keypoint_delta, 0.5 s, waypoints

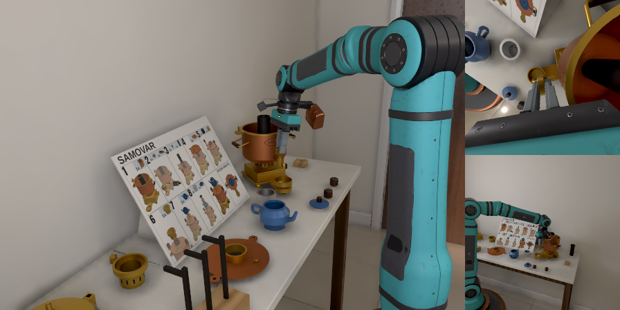R 141 413 1207, -16 99 -6, -39 -1 92, 11. Camera 564, -1 33 94, 100 4 0

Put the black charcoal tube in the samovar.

R500496500506500488496500512
